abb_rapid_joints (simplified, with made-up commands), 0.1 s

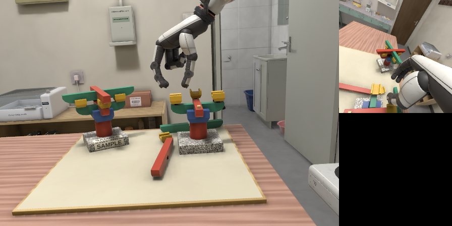R joints 15 -8 102 -12 56 -4, 599 -96 195, 8 15 -99, 92 -40 1, 45, tips 21 33 177, 34 100 178, 10 100 178, -14 57 94, -30 56 85. Torso joints 383. Base. Camera 611 768 324, 1 -97 -25, -100 1 -6
MoveAbsJ [14.6,-8.0,101.7,-11.9,55.8,-3.7], v10, fine, tool0;
g_MoveTo 45.3;
Set_thumb [21.1,33.1,176.7];
Set_index [34.0,99.7,178.4];
Set_middle [9.6,99.7,178.4];
Set_ring [-13.9,57.1,94.2];
Set_little [-29.9,55.8,84.5];
Set_torso [382.6];
Set_base [0.0,0.0,0.0];

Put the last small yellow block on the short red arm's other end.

MoveAbsJ [17.5,-5.2,99.0,-2.4,57.8,-20.3], v400, fine, tool0;
g_MoveTo 45.8;
Set_thumb [20.7,33.0,176.7];
Set_ring [-14.0,57.2,93.5];
Set_little [-30.0,56.0,84.3];
Set_base [-0.1,0.0,0.0];
